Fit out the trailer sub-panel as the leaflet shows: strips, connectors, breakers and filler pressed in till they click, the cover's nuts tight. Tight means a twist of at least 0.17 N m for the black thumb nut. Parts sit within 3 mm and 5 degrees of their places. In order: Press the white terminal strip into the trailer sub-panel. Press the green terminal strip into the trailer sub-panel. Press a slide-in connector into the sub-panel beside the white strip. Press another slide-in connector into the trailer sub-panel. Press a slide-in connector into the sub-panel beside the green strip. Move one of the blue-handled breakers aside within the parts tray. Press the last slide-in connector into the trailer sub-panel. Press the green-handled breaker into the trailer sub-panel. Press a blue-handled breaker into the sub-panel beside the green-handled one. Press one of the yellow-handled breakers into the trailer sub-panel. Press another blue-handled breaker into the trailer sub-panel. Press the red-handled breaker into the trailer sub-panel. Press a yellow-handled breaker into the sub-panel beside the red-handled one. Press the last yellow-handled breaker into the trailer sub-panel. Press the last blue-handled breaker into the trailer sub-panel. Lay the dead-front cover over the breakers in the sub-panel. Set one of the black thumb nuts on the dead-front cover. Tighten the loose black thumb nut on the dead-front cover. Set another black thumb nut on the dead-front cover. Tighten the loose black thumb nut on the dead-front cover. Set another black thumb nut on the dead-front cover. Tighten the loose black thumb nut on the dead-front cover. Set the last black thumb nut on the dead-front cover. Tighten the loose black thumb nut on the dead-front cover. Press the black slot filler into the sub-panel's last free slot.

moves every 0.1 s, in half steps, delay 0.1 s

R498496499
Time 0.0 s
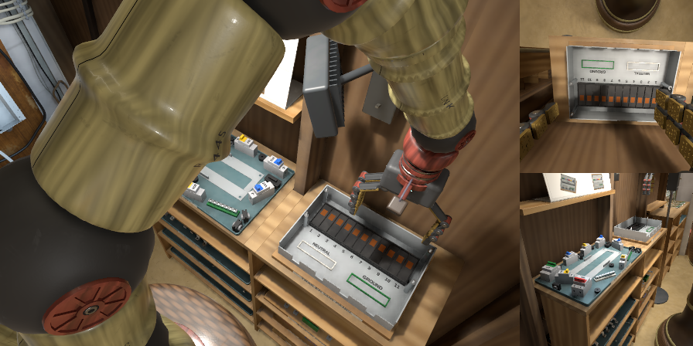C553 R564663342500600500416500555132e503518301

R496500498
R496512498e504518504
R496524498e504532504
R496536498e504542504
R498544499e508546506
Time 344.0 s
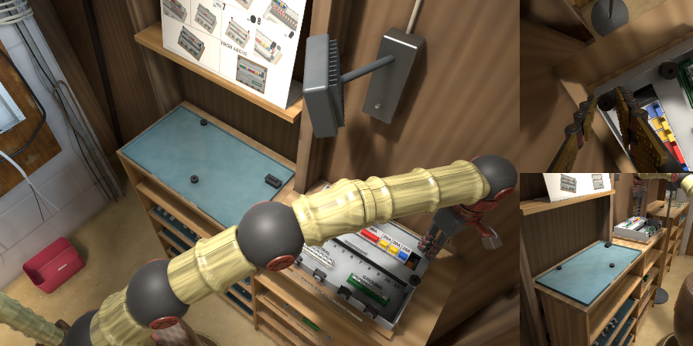C553 R603706350500600501420500439030e502634320

R498494499500396500500
R498496499500402500500
R496496498500438500500
R496496500500478500500
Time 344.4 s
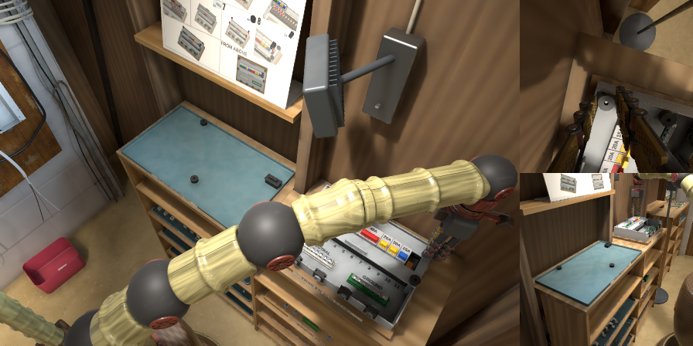C553 R603705350499600500476500403030e502635320

R496496500
hold
R496496498500502500489
R496496498500504500500
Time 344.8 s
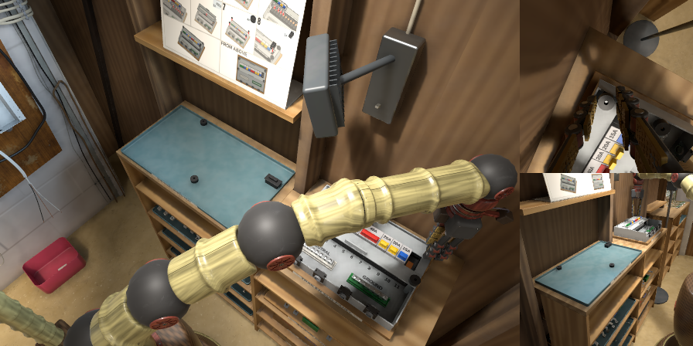C553 R603705350499600500485500401030e502635320

R496496498500510500500
R496496498501524498500
R496496500501544498500
R496496500500570500500
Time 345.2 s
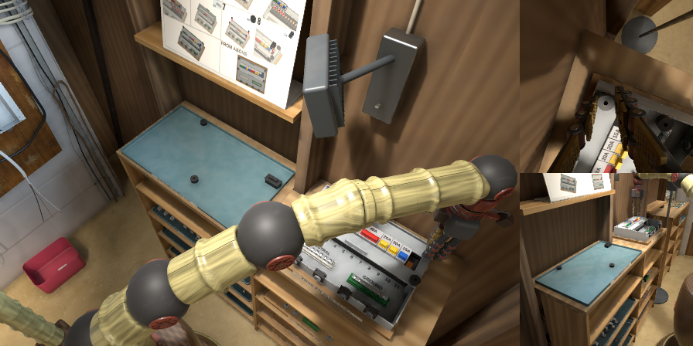C553 R603705350500600501467501406023e502634320

R496496498500592500500
R496496498500604500500
R496496498500606500494
R495496497500606500500
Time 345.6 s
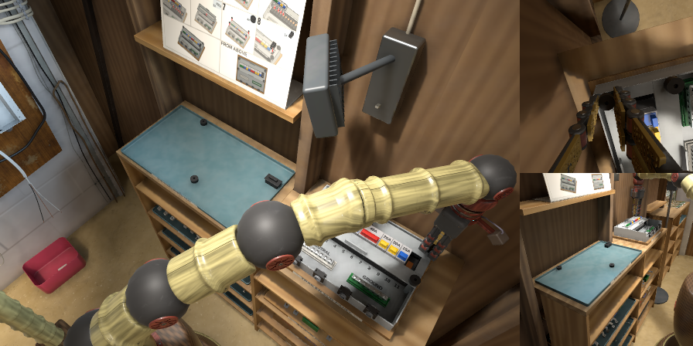C553 R603705350500600501412500452023e502634320

R495496497500606500500
R495496497500606500500
R495496497500606500500
R495496497500606500500
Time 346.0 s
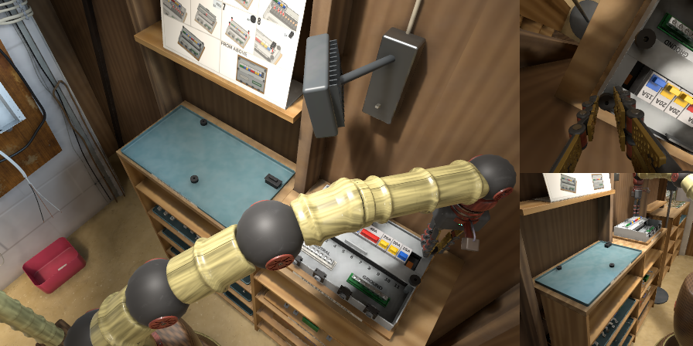C553 R603705350500600501402500520023e501634320

R495496497499606502500
R495496497499606502500
R495496497500606500500
R495496497500604500500
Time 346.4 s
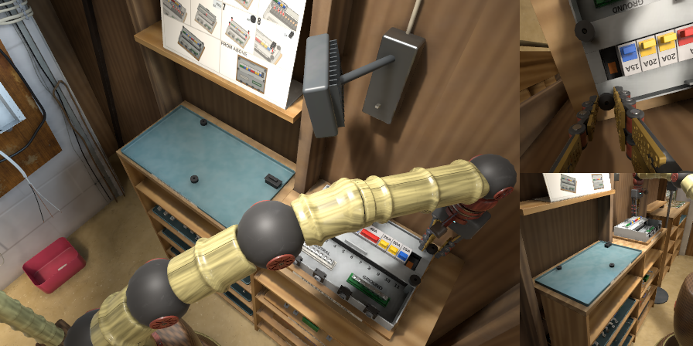C553 R603706350500600500446500584023e502634320

R495496497500604500500
R494496499500606500500
R494496499500606500500
R494496499500606500500
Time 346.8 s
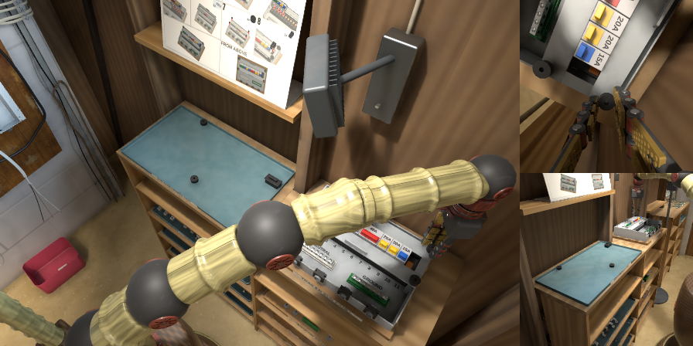C553 R603706350500600500531500595023e502634320

R494496499500606500500
R496496500500606500500
R496496500500598500500
R496494500500560500500
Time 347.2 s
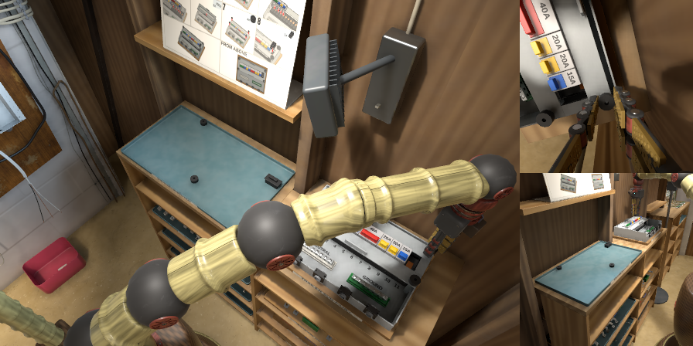C553 R603706350500600500585500553023e502634320

R496494500500522500500
hold
hold
R496494500500496500510
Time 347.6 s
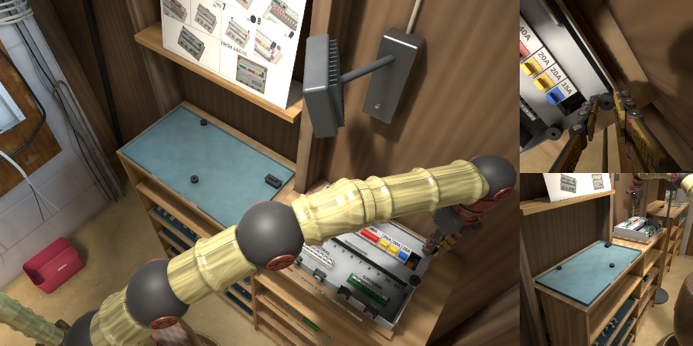C553 R603706350500600500593500537023e502634321

R496494500500490500507
R496494500500474500500
R496494500500456500500
R496496498500430500500
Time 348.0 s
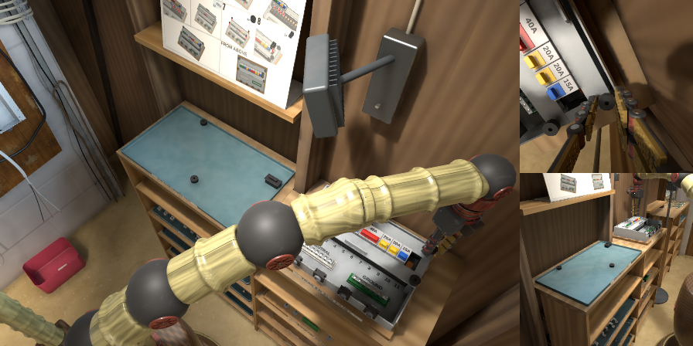C553 R603705350500600500587500550029e502634321

R498498499500408500500
R498498499500396500500
R496496498500394500500
R496496498500394500500
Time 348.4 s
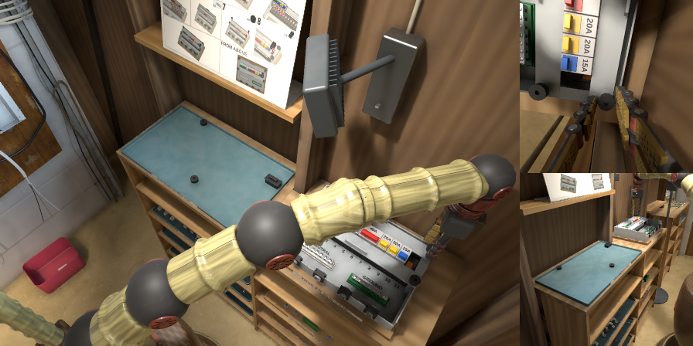C553 R603705350500600500526500597030e502634320

R496496498500394500500
R496496498500396500500
R496496498500396500500
R498496499500394500500
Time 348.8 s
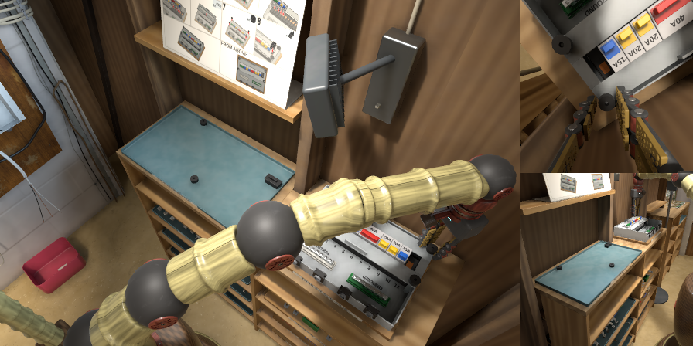C553 R603705350500600500458500591030e502634320

R497496501500394500500
R496496500500394500500
R496496500500394500500
R496496498500394500500
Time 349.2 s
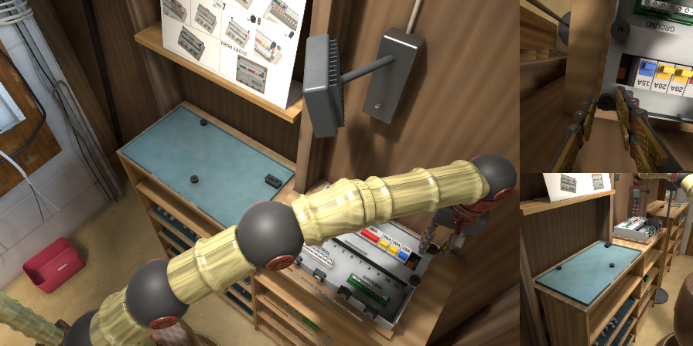C553 R603705350499600501403499524030e502634320

R496496498500396500500
R496496498500396500500
R496496500501394498500
R496498500501394498500
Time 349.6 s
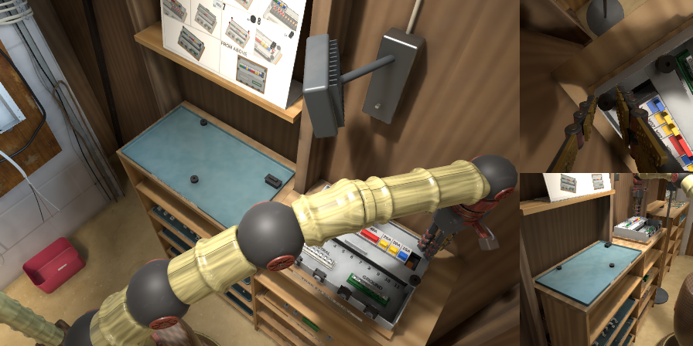C553 R603705350499600501415500448030e502634320

R496496498500394500500
R498494499500394500500
R498496499500402500500
R496496500500440500500
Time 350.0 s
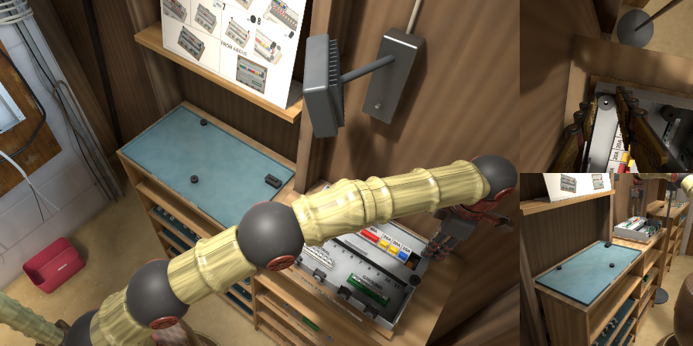C553 R603705350499600500476500403030e502635320

R496496500500478500500
hold
hold
R496496498501506498489
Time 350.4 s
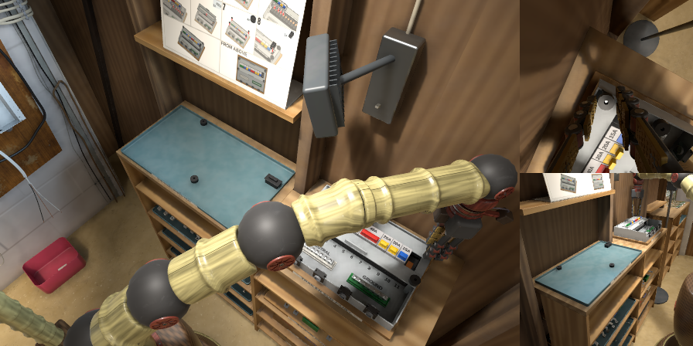C553 R603705350499600500486500401030e502635320

R496496498501512498500
R496496498500524500500
R498496499500542500500
R497496501500570500500
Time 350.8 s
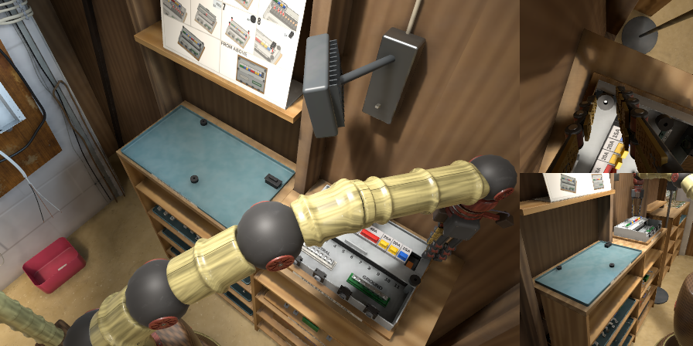C553 R603705350499600501472500404030e502634320

R496496500500594500500
R495494497500604500500
R495494497500604500500
R495494497500606500494
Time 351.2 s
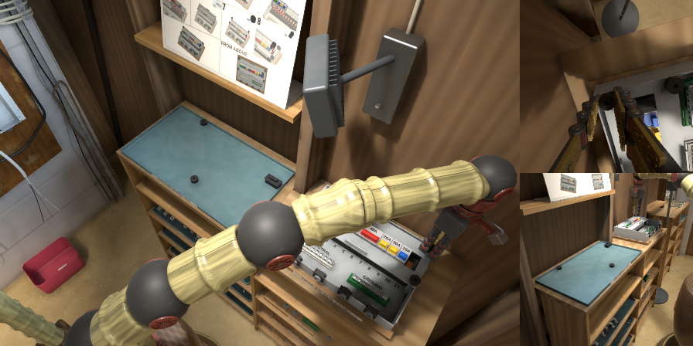C553 R603706350500600501417500444023e502634320

R495494497500606500500
R495494497500606500500
R495494497500606500500
R495494497500606500500
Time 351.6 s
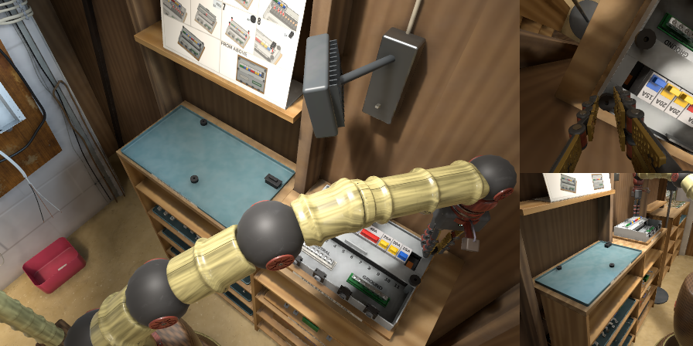C553 R603706350500600501405500530023e501634320

R495494497500604500500
R495494497500604500500
R494494499499606502500
R494494499499606502500
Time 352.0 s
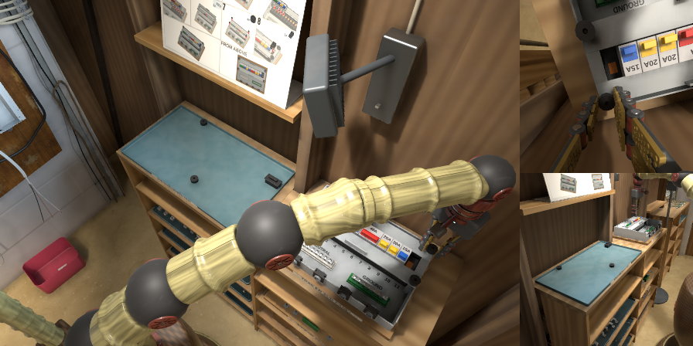C553 R603706350500600500445500584023e501634320

R494494499500606500500
R494494499500606500500
R496494500500606500500
R496494500500606500500
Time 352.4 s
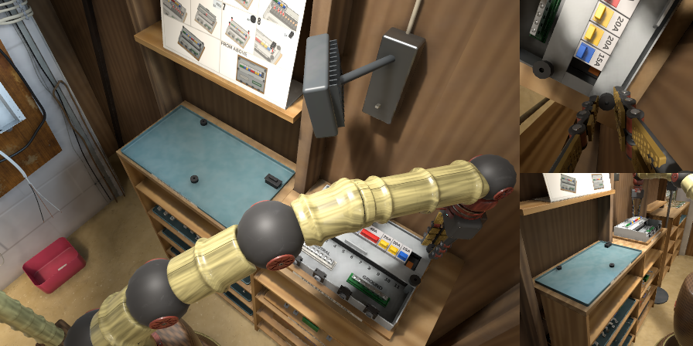C553 R603706350500600500531500595023e502634320

R496494500500606500500
R496494500500604500500
R496494500500598500500
R496494498500562500500
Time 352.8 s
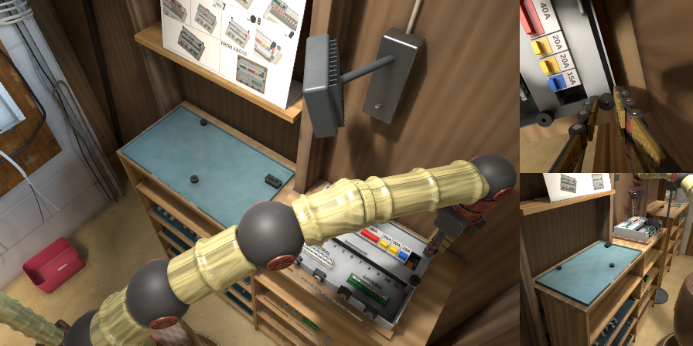C553 R603706350499600500589500546023e502634320

R496494498500522500500
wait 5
R496492498
hold
hold
R496492498500496500510
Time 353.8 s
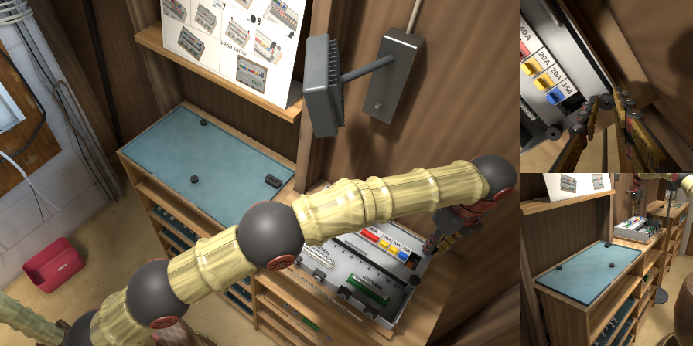C553 R603706350499600500593501537023e502634320

R496492498500490500507
R496492498500476500500
R496492498500458500500
R496492498500430500500
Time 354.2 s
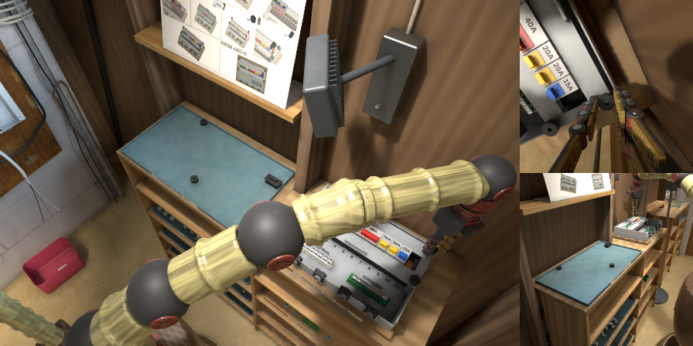C553 R603705350499600500584500554026e502634320

R496498500500406500500
R497500501500396500500
R496498500500394500500
R496498498500394500500
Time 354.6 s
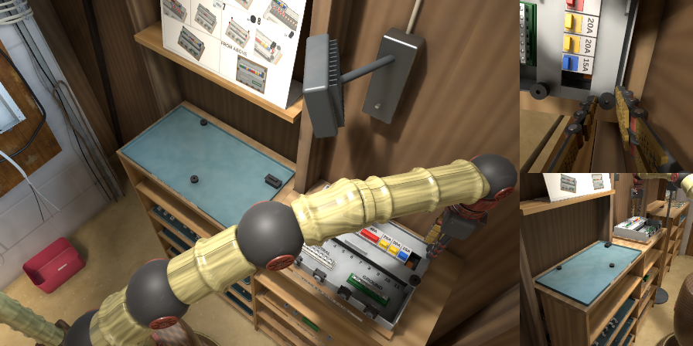C553 R603705350500600500526500597030e502634320

R496496498500396500500
R498496499500396500500
R496496500500394500500
R496496500500394500500
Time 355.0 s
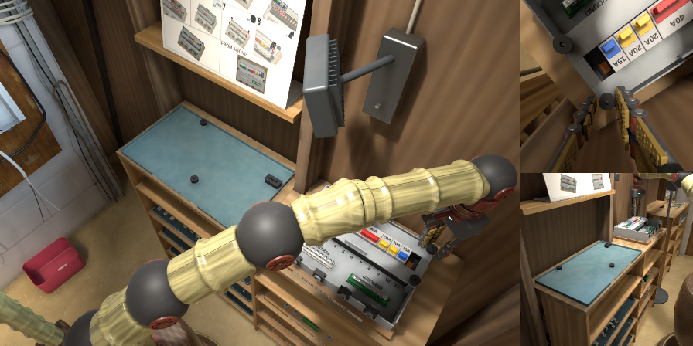C553 R603705350499600500449499586030e502634320

R496496500500394500500
R496496498500394500500
R496496498500394500500
R498496499500396500500
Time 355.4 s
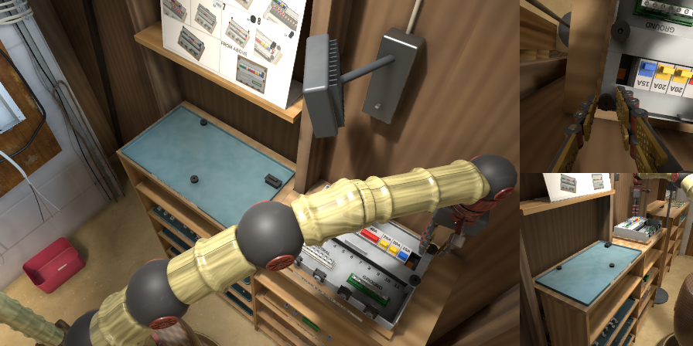C553 R603705350499600500403499524030e502634320

R497496501500396500500
R496498500500394500500
R496496498501394498500
R496496498501394498500
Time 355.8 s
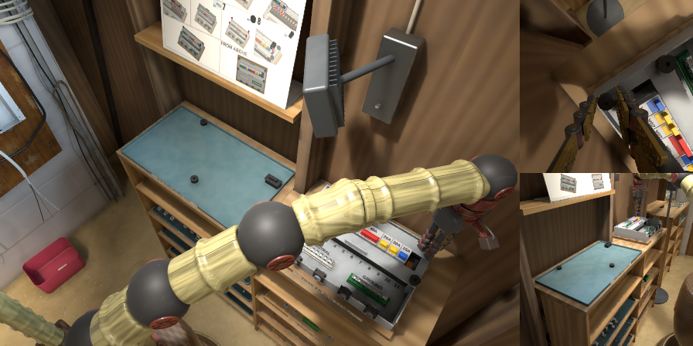C553 R603705350499600500410499456030e502635320

R496494498500394500500
R497496501500394500500
R497496501500402500500
R496496498500440500500
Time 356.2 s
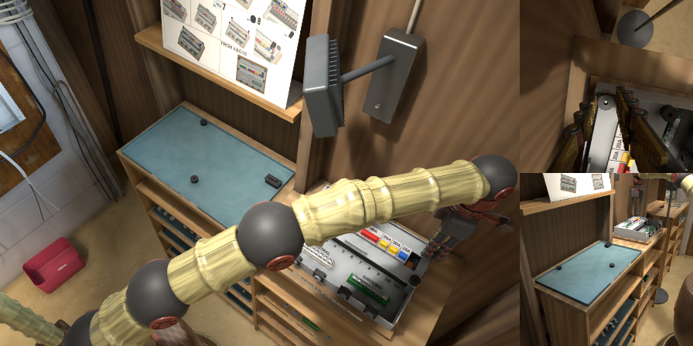C553 R603705350499600500476500403030e502635320

R496494498500478500500
hold
hold
hold
hold
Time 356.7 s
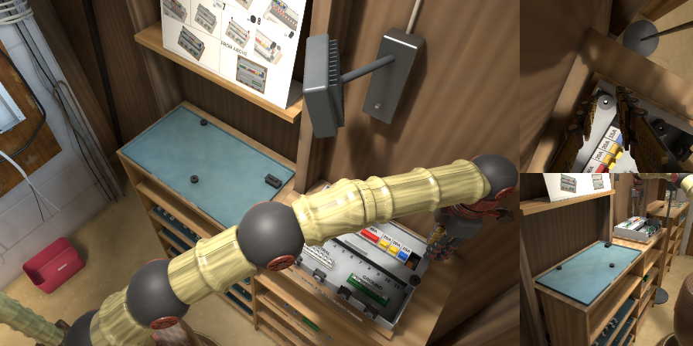C553 R603705350499600500486500401030e502635320

R496498500
R496500500
hold
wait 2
R496494498500504500484
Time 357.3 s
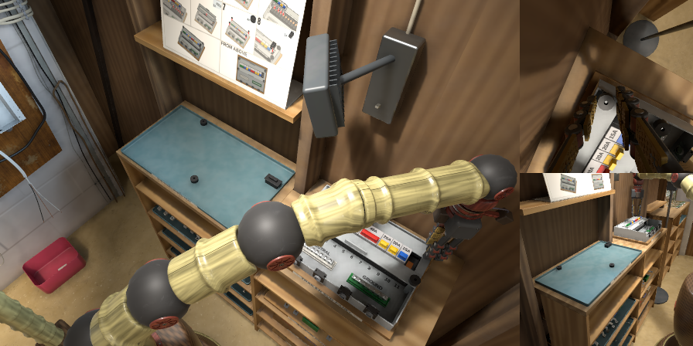C553 R603706350499600500485500401030e502635320

R496496498500510500500
R496496498501526498500
R496496500501544498500
R496494500500570500500
